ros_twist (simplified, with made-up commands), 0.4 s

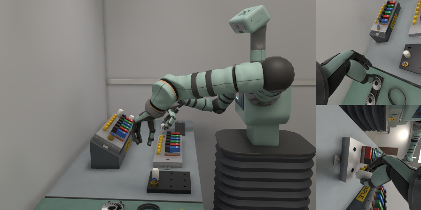R 420 -227 76, 58 34 -74, -50 87 1, 19, tips 13 23 104, 17 55 105, 3 55 105. L 451 398 218, 0 0 -100, -86 51 0, 25, tips 13 -21 105, 18 -58 105, 3 -58 105. Base. Camera 344 1320 549, 7 -97 -22, -100 -7 0

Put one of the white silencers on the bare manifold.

right_twist: {linear: {x: -0.013, y: 0.008, z: 0.002}, angular: {x: 0.12, y: -0.19, z: 0.19}}
right_gripper: {position: 0.004}
right_thumb: {thumb_x: 0.000, thumb_y: 0.000, thumb_z: 0.000}
right_index: {index_x: 0.000, index_y: 0.000, index_z: 0.000}
right_middle: {middle_x: 0.000, middle_y: 0.000, middle_z: 0.000}
left_twist: {linear: {x: 0.000, y: 0.000, z: 0.000}, angular: {x: 0.00, y: 0.00, z: 0.00}}
left_gripper: {position: 0.025}
left_thumb: {thumb_x: 0.000, thumb_y: 0.000, thumb_z: 0.000}
left_index: {index_x: 0.000, index_y: 0.000, index_z: 0.000}
left_middle: {middle_x: 0.000, middle_y: 0.000, middle_z: 0.000}
cmd_vel: {linear: {x: 0.000, y: 0.000}, angular: {z: 0.000}}
